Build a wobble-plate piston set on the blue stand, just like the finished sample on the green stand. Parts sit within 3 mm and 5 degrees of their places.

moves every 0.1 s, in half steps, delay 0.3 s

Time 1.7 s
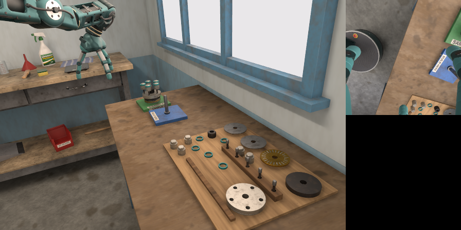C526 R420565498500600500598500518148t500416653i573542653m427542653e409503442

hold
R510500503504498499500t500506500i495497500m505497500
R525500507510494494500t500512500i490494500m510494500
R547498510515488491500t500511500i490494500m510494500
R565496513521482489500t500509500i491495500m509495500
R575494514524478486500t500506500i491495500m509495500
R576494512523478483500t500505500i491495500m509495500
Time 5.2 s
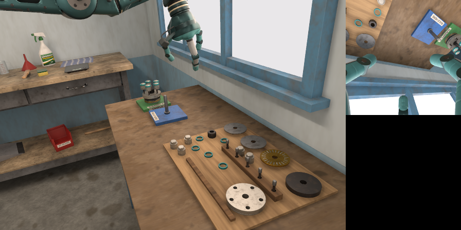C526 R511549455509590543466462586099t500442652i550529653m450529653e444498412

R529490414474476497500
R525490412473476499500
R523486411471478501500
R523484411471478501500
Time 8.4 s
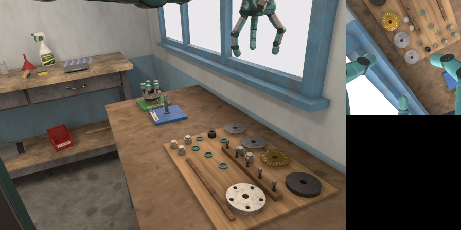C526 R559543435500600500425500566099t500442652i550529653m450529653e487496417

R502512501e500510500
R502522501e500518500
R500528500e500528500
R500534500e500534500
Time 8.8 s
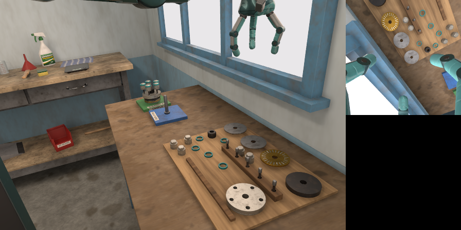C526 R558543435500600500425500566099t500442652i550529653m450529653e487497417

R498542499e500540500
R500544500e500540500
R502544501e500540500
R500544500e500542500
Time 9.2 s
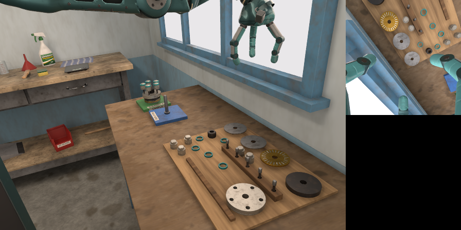C526 R558550435500600500425500566099t500442652i550529653m450529653e487502417

R500538500e500540500
R500540500e500540500
R498542499e500544500
R500540500e500540500
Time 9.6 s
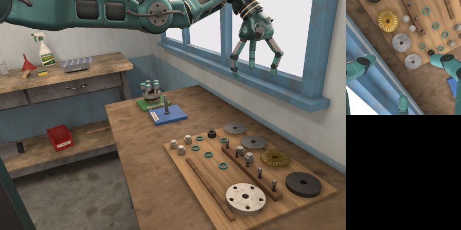C526 R558560435500600500425500566099t500442652i550529653m450529653e487511417

R500540500e500540500
R500540500e500540500
R500538500e500540500
R500540500e500542500
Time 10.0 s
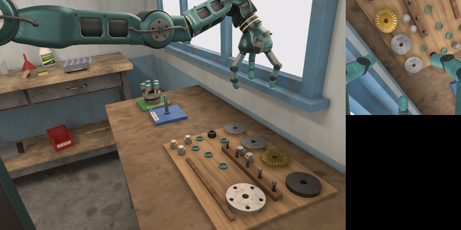C526 R558569435500600500425500566099t500442652i550529653m450529653e487520417

R500544500e500544500
R500546500e500544500
R500540500e500542500
R501540498e500542500
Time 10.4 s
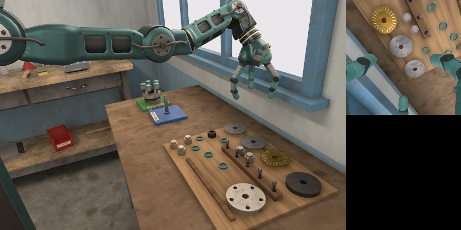C526 R558578435500600500425500566099t500442652i550529653m450529653e487529417

R500542500e500542500
R500542500e500542500
R500540500e500542500
R500542500e500542500
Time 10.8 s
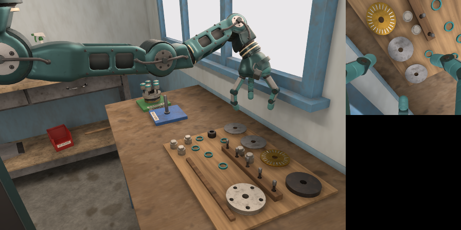C526 R558587435500600500425500566099t500442652i550529653m450529653e487539417

R500542500e500542500
R500544500e500544500
R500544500e500544500
R500542500e500544500
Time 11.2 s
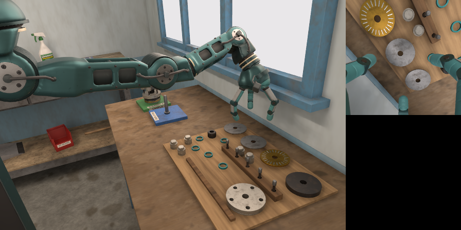C526 R558597435500600500425500566099t500442652i550529653m450529653e487548417

R500538500e500542500
R500530500e500538500
R500522500e500528500
R500512500e498516501
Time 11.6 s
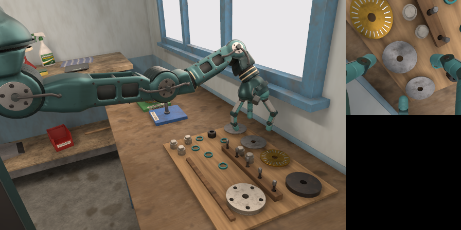C526 R558606435500600500425500566099t500442652i550529653m450529653e487557417

hold
hold
hold
hold
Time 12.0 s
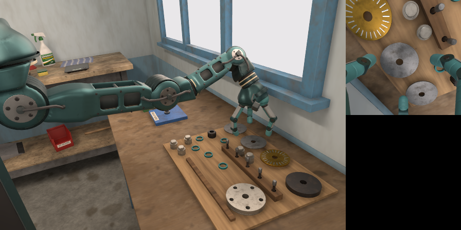C526 R558610435500600500425500566099t500442652i550529653m450529653e487563417

R502518499500496500500
R507534498500492500500
R509546498500490500500
R509550498500490500500
R507544498500492500500
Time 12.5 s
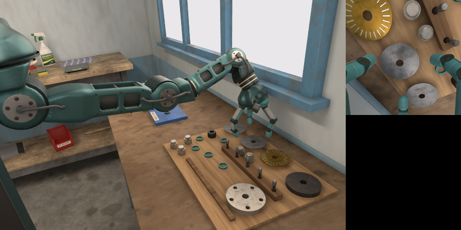C526 R559612435500600500423500564099t500442652i550529653m450529653e487564417

R504532499
R502518501
hold
hold
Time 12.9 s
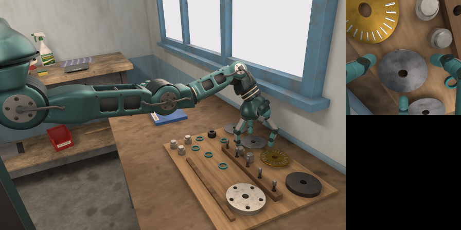C526 R560622435500600500419500559099t500442652i550529653m450529653e487566416

Rt500504500i498499500m502499500
Rt500506500i496498500m504498500
Rt500506500
Rt500505500i496497500m504497500
Rt500505500i495497500m504497500
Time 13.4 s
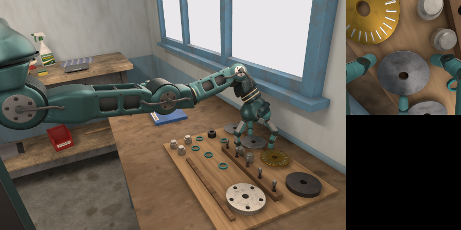C526 R561623435500600500419500559099t500442652i550529652m450529652e488566416

Rt500505500m505497500
Rt500499500i495497500
Rm505497500
Ri495497500
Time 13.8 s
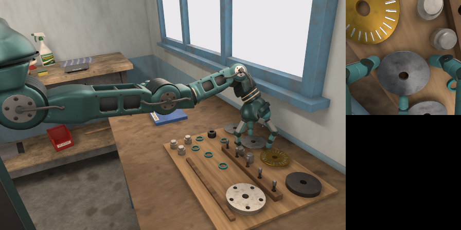C526 R561623435500600500419500559090t500449652i547527652m453527652e488566416

Rm504497500
Ri499500500m504498500
Rt500501500m501500500
Rt500507500i491495499m508495499
Rt500514498i483490497m517490497
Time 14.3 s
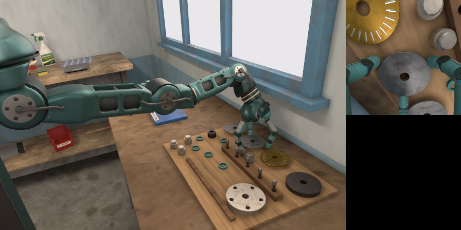C526 R561623435500600500419500559085t500448652i544525652m457525652e488566416

Rt500518497i477487495m523487495
hold
R500500500
R500492500m521488495
R498482501
R486468513500496500500
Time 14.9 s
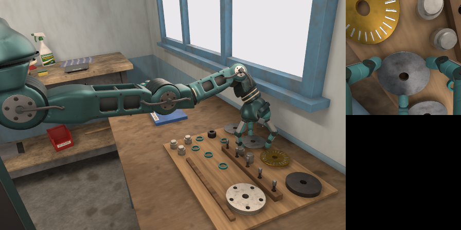C526 R561623435500600500419500559079t500452652i541524652m459523652e488566416

R474460526500490500500
R458460541500484500500
R445462552500478500500
R434464563500474500500
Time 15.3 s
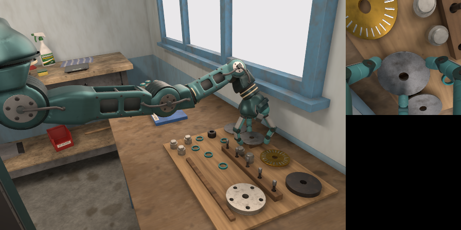C526 R559618437500600500418500558079t500451652i541524652m459523652e487568416

R425464571500472500500
R422468575499470502500
R425472573499468502500
R425472573500468500500
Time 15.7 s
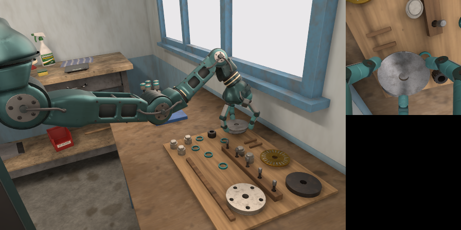C526 R547610449500600500410500543079t500451652i541524652m459523652e481576421

R422474575500468500500
R422476577499468502500
R422478577501468502500
R422478575502468501500
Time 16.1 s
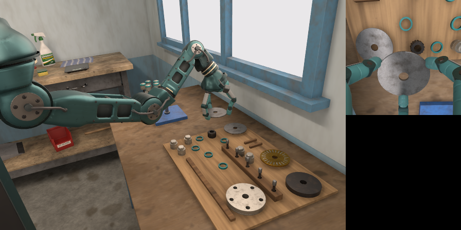C526 R530604466500600500402500520079t500451652i541524652m459523652e472580430

R422480575500468500500
R422482575500468500500
R422482577500468500500
R422484577502468501500
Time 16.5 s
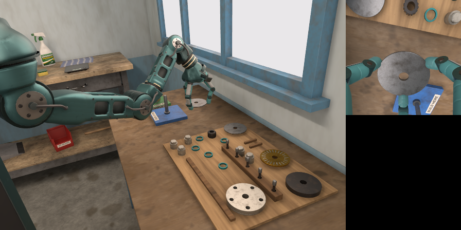C526 R514600483500600500400500496079t500451652i541524652m459523652e463580439

R422486575502468501500
R426490569500470500500
R433494565500474500500
R452506547502480501500
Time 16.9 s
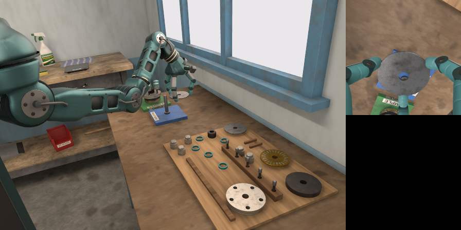C526 R497597500500600500404500472079t500451652i541524652m459523652e454577447

R470512529502488501500m520487495
R487510511m520487495
R497504503502498501500m520487495
Rm520487495
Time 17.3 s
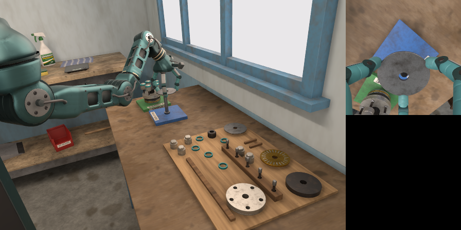C526 R485597512500600500411500455079t500451652i541524652m459523652e446573453

R501498498m520487495
R501498498m520487495
R497506497m520486495
R495512495m520486495
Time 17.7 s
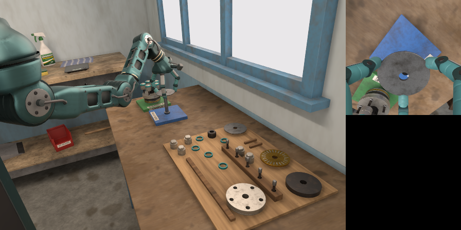C526 R484598513500600500411500454079t500451652i541524652m459523652e445574453

R495516497m520486495
R499518498m520486495
R500532500m520486495
R500546500m520486495
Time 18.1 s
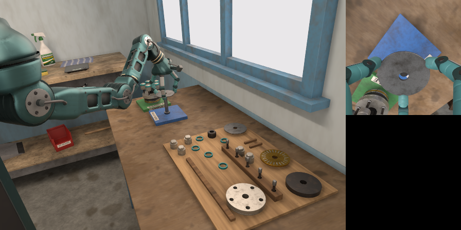C526 R483600513500600501411500454079t500451652i541524652m459523652e445576452

R501554498m520486495
R501554498m520486495
R501554498m520486495
R500552500m520486495
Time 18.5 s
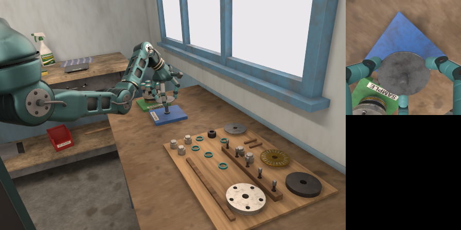C526 R483608513500600500411500454079t500451652i541524652m459523652e444580451

R500538500m520486495
R498520499500500500500m520486494
Rm520486494
R500500500m520486495
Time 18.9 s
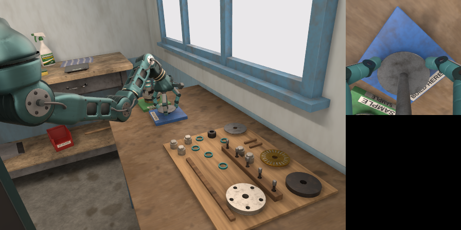C526 R483620513500600500411500454079t500451652i541524652m459524652e443586448

Rm520486495
Rm520485495
Rt500512498i485491497m515489497
Rt500504500i495497500m505496500
R500500500500498500500t500499500i501500500m499500500
R501500498500500500500t500499500i501501500m499501500
Rt500498500i501501500m498501500
Rt500498500i502501500m498501500
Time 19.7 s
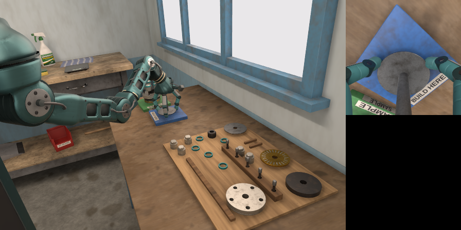C526 R483621513500600500411500454079t500451652i541524652m459524652e443587448

R500496500t500495500i505503500m495503500
R500484500t500494500i509505500m492505500
R500466500i506504500m494504500
R500446500
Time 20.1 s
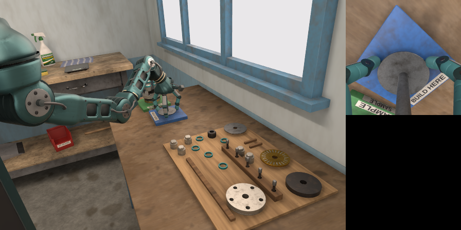C526 R483621513500600500411500454084t500448652i543525652m457525652e443587448

R500428500
R503412495500502500500
R512408485500504500500
R538432458500510500500
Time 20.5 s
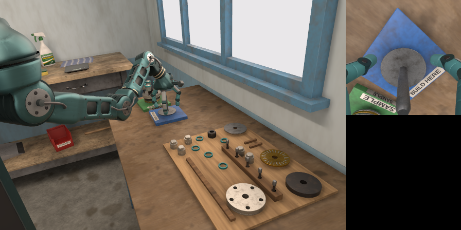C526 R483614513500600500411500454098t500443652i550529652m450529652e443584449

R561466431498516499500
R573490418498520501500
R576498417499522502500
R576504417500522500500
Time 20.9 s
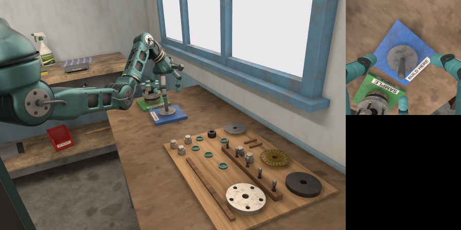C526 R486597508500600501410500457099t500443652i550529652m450529652e447576451

R574506416500522500500
R574508416498522499500
R576508417498522499500
R573510418498522499500
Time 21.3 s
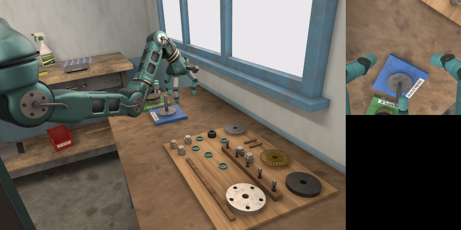C526 R502596490500600501404500472099t500443652i550529652m450529652e457581443

R573512418500522500500
R574512416500522500500
R574512416500522500500
R573514418498522499500
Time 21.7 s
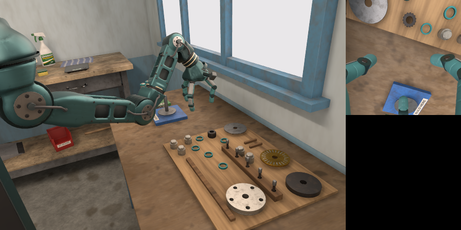C526 R518597471500600500401500489099t500443652i550529652m450529652e466584434

R573516418498522499500
R573516418501522498500
R573516418501522498500
R573516418500520500500
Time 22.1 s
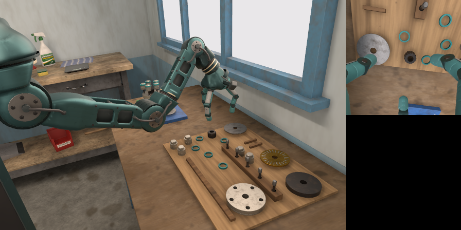C526 R534600453499600500400499505099t500443652i550529652m450529652e475584424

R573518418500520500500
R573520418501520498500
R571522419499518498500
R567524425498518499500
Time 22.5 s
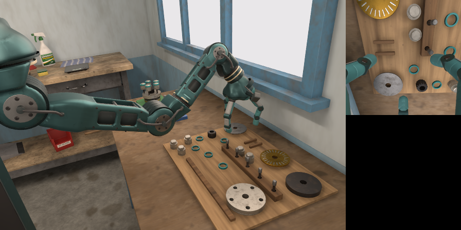C526 R549604435499600500402499521099t500443652i550529652m450529652e483582413

R559526433500516500500
R541528453501510498500
R524526473501506498500
R511516490
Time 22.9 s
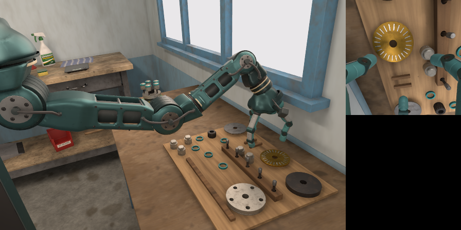C526 R564609417499600500406499535099t500443652i550529652m450529652e490574404

hold
hold
R500500500
R500502500
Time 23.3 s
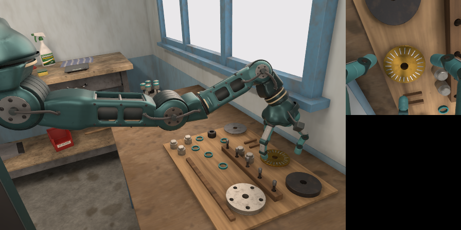C526 R570614409499600501409499540099t500443652i550529652m450529652e493570400

R498518499
R496532501
R496538501
R498532499
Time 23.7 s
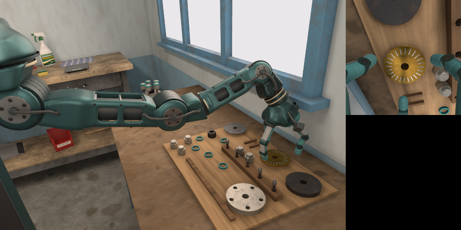C526 R570615410499600500408499540099t500443652i550529652m450529652e492570400

R498520499
R500506500
hold
hold
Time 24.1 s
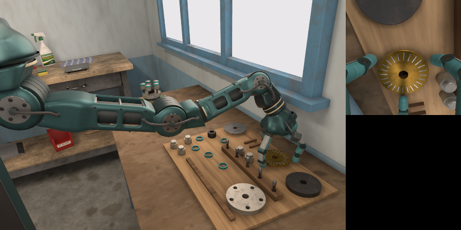C526 R570622410499600500408499540099t500443652i550529652m450529652e491575399

Rt500504500i497498500m503499500
Rt500506500i495497500m504497500
hold
Rt500505500i495497500m504497500
Rt500505500i495497500m504497500
Rm504497500
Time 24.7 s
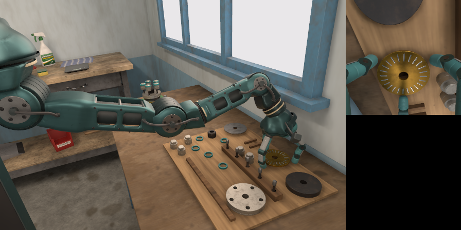C526 R570622410499600500408499540094t500446652i548528652m452528652e491575399

Rt500499500i500500501m504497500
Rt500499500m504498500
Rm504498500
Ri500500499m501500500
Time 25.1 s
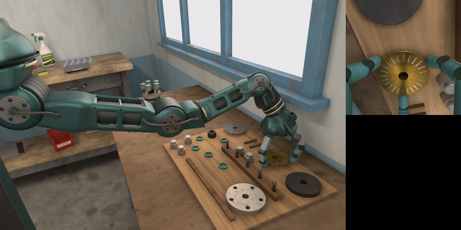C526 R570622410499600500408499540084t500451652i544525652m456525652e491575399

Rt500507500i492495499m508496499
Rt500514498i483490497m516491497
R500498500t500519497i477487495m522487494
R500490500
R498478501
R491464510501496498500
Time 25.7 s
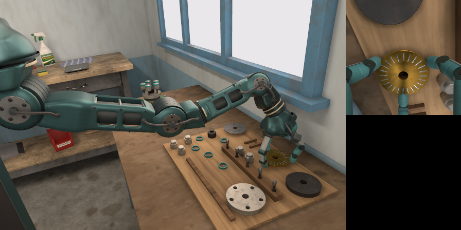C526 R570622410499600500408499540079t500451652i543525653m461523652e491575399

R479454524500494500500
R465452540500490500500
R450454557500486500500
R439460569500482500500
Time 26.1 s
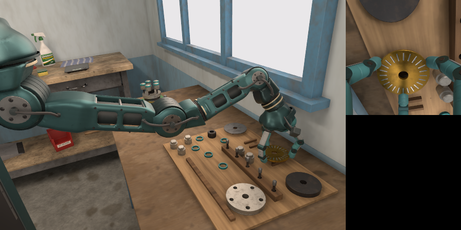C526 R568617411500600500408500539078t500452652i543525653m461522652e491575400

R432464577500480500500
R427468580499478502500
R427472582499478502500
R427476582499478502500
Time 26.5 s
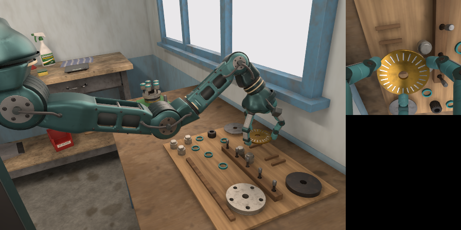C526 R558608424500600500404500528078t500452652i543525653m462522652e487580406

R427478582500476500500
R429478583500476500500
R427480582499476502500
R427482582499476502500
